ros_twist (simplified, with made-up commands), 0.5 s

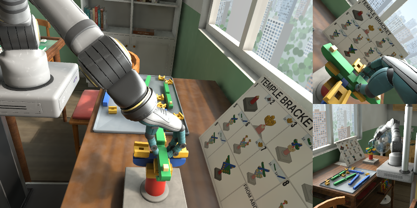R 466 -351 184, 2 -2 -100, 100 2 2, 12, tips 13 26 104, 21 51 105, 6 50 105. Base. Camera 398 -684 493, 11 85 -51, 99 -7 10

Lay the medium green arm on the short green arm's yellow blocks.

twist: {linear: {x: 0.001, y: 0.000, z: 0.010}, angular: {x: 0.00, y: 0.00, z: 0.00}}
gripper: {position: 0.018}
thumb: {thumb_x: -0.004, thumb_y: -0.057, thumb_z: 0.022}
index: {index_x: 0.004, index_y: 0.028, index_z: 0.009}
middle: {middle_x: 0.004, middle_y: 0.035, middle_z: 0.014}
cmd_vel: {linear: {x: 0.000, y: 0.000}, angular: {z: 0.000}}
